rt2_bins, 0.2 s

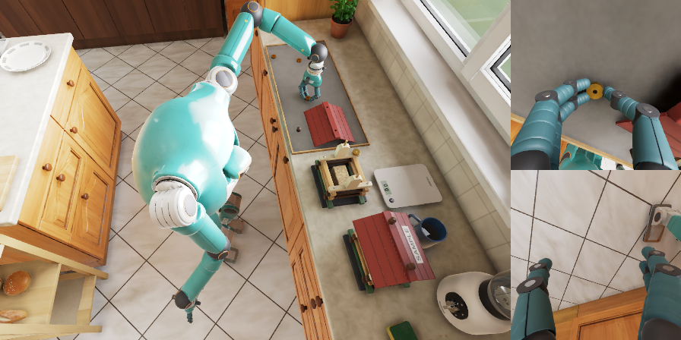R 2 -435 414, 1 0 -100, 0 100 0, 126, tips 0 -75 146, 12 74 147, -12 74 147. L 379 490 924, 0 -1 -100, 79 -62 0, 18, tips 0 18 145, 12 -16 147, -12 -16 147. Base. Camera 307 -484 1866, -9 49 -86, 98 18 0

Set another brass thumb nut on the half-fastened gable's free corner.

0 128 128 128 128 128 128 0 128 128 128 128 128 128 128 128 128 128 127 132 128 128 128 250 128 128 128 128 129 128 128 129 128 128 128 128
